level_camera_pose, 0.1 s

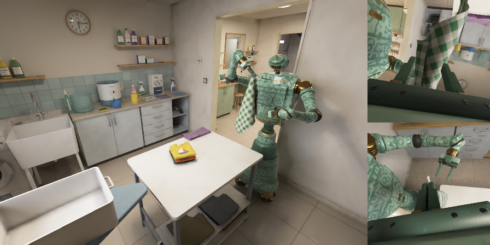R 545 187 1361, 58 71 -40, -57 0 -82, 2. L 620 464 1239, -32 30 90, -94 0 -33, 55. Base. Camera 1637, -1 40 92, 100 2 0
R636547590558571460443500418002 L655616560468530590406500467055 B500500500

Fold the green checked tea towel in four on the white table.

R636547590558571460443500418000
